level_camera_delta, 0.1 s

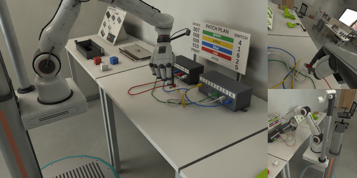R 140 542 1066, 15 99 -4, -32 1 -95, 1, tips 22 51 176, 23 81 178, 9 64 89, -15 60 80, -31 60 72. Base. Camera 663, -3 47 88, 100 7 0

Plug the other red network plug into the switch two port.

R531503508499481499499t502521493i504480492m500500500r500500500l501500500 B500500500
